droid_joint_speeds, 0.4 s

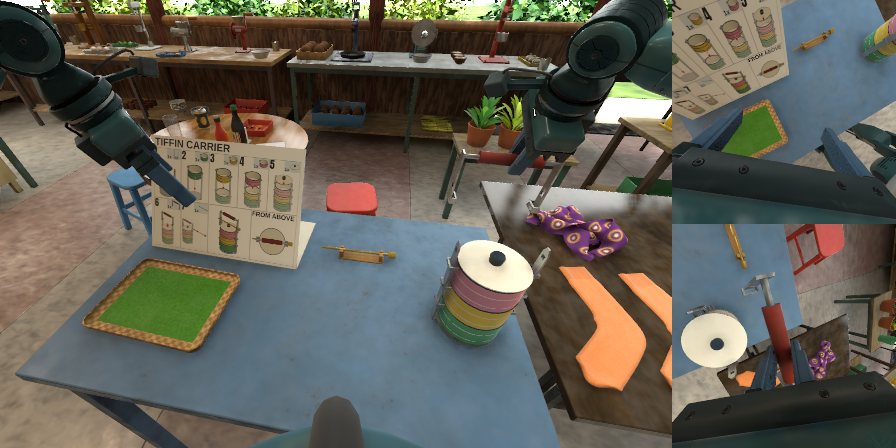R joints 105 55 -89 97 79 -87 -37, 555 -303 1158, 43 -9 -90, 88 -17 44, 20. L joints 95 60 -75 98 100 -86 -10, 502 255 1152, 23 -31 -92, -77 -64 2, 109. Torso joints 452. Base. Head 0 40. Camera 114 0 1389, 77 0 -64, 0 -100 0

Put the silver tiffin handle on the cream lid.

[0.14, 0.39, -0.01, 0.73, 0.14, -0.10, 0.19, 1.00, 0.00, 0.00, 0.00, 0.00, 0.00, 0.00, 0.00, 0.00, 0.002, 0.000, 0.000, 0.000, 0.00, 0.00]
